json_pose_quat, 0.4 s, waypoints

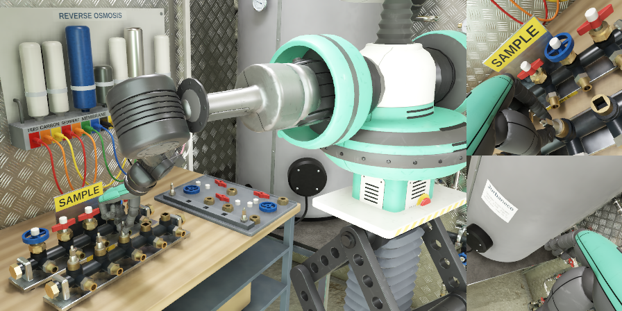R 262 -357 486, -1 1 -100, 88 -48 -1, 96, tips 15 -12 123, 21 106 124, 4 106 125, -13 107 122, -28 104 102. L 386 425 104, 3 7 -100, -92 -38 -6, 0, tips 14 -38 124, 16 -58 126, 7 -45 64, -10 -43 57, -22 -41 52. Base. Camera -505 753 597, 77 -56 -32, -58 -81 1
{"right": {"position": [0.262, -0.357, 0.486], "rotation": [0.005, -0.859, -0.512, 0.002], "gripper": 0.096, "thumb": [0.015, -0.012, 0.123], "index": [0.021, 0.106, 0.124], "middle": [0.004, 0.106, 0.125], "ring": [-0.013, 0.107, 0.122], "little": [-0.028, 0.104, 0.102]}, "left": {"position": [0.386, 0.425, 0.104], "rotation": [0.037, -0.831, 0.555, 0.004], "gripper": 0.000, "thumb": [0.014, -0.038, 0.124], "index": [0.016, -0.058, 0.126], "middle": [0.007, -0.045, 0.064], "ring": [-0.010, -0.043, 0.057], "little": [-0.022, -0.041, 0.052]}, "base": [0.000, 0.000, 0.000]}

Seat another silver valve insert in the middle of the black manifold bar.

{"right": {"position": [0.264, -0.355, 0.486], "rotation": [0.004, -0.859, -0.512, 0.004]}, "left": {"position": [0.388, 0.422, 0.116], "rotation": [0.031, -0.831, 0.555, 0.009], "gripper": 0.002, "thumb": [0.014, -0.035, 0.124], "index": [0.015, -0.059, 0.125], "middle": [0.007, -0.045, 0.062], "ring": [-0.010, -0.043, 0.056], "little": [-0.021, -0.042, 0.051]}}
